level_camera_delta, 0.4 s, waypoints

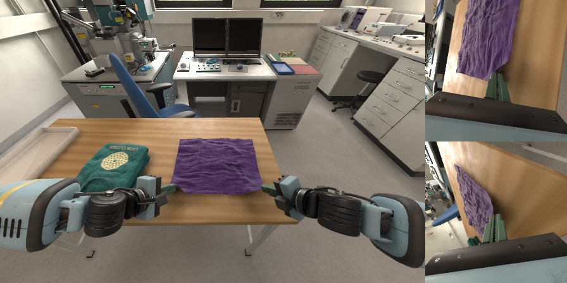R 179 470 249, -42 67 62, 38 74 -55, 2. L -140 473 251, 42 66 62, -5 70 -71, 2. Base. Head 0 45. Camera 516, 0 70 71, 100 0 0

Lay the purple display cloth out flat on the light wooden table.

R500514484499500499498 L496513485507513513498 B500500500
